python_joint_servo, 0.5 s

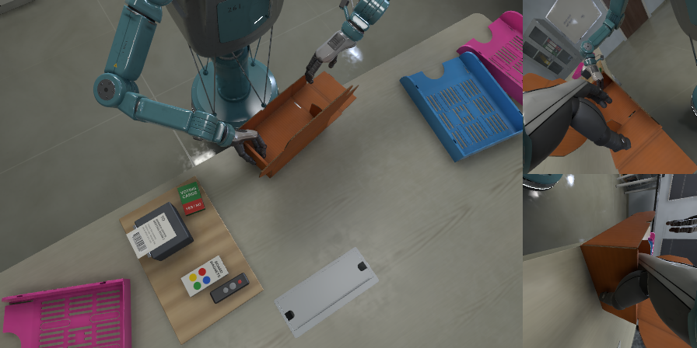R joints 47 54 -41 106 78 -52 -85, 566 -225 775, 65 1 -76, -18 97 -14, 4, tips 15 37 124, 20 57 124, 4 56 125. L joints 103 48 -91 114 106 -49 -26, 466 78 885, 1 -9 -100, -7 99 -9, 76, tips 15 -1 125, 21 -92 126, 4 -92 125. Torso joints 184. Base. Camera 902 -425 1744, -28 18 -94, 55 84 0
right.servo_j([0.827, 0.942, -0.718, 1.857, 1.356, -0.912, -1.478])
right.gripper.move(0.004)
right.move_thumb(0.015, 0.037, 0.124)
right.move_index(0.020, 0.057, 0.124)
right.move_middle(0.004, 0.056, 0.125)
left.servo_j([1.796, 0.830, -1.580, 1.985, 1.843, -0.863, -0.454])
left.gripper.move(0.076)
left.move_thumb(0.015, -0.001, 0.125)
left.move_index(0.021, -0.092, 0.126)
left.move_middle(0.004, -0.092, 0.125)
torso.move(0.184)
base.move(0.000, 0.000, 0.000)

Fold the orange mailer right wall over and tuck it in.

right.servo_j([0.703, 0.986, -0.703, 2.106, 0.999, -0.885, -1.012])
right.gripper.move(0.000)
right.move_thumb(0.017, 0.052, 0.118)
right.move_index(0.020, 0.049, 0.121)
right.move_middle(0.004, 0.050, 0.123)
left.servo_j([1.732, 1.117, -1.580, 2.268, 1.805, -0.852, -0.490])
left.move_index(0.021, -0.093, 0.125)
left.move_middle(0.004, -0.093, 0.125)
